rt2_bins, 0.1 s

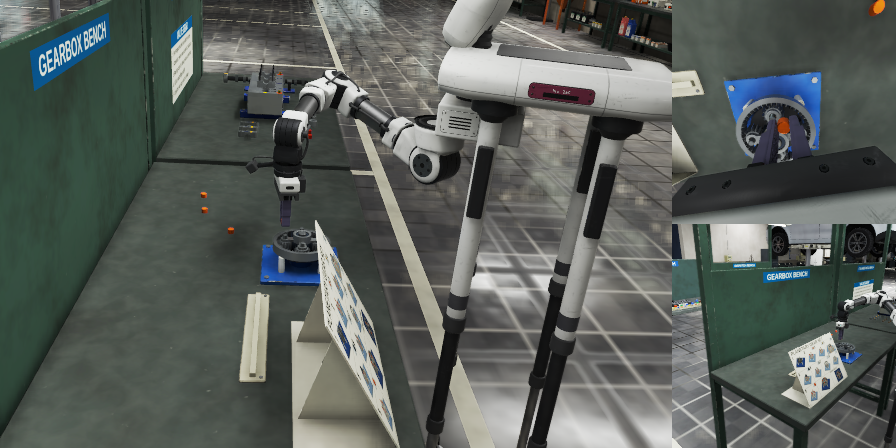R 563 235 122, 0 -1 -100, 46 -89 1, 16. Base. Camera 76 1652 786, 22 -89 -41, -96 -27 7

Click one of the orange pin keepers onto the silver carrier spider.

0 127 130 126 128 128 128 238 128 128 128
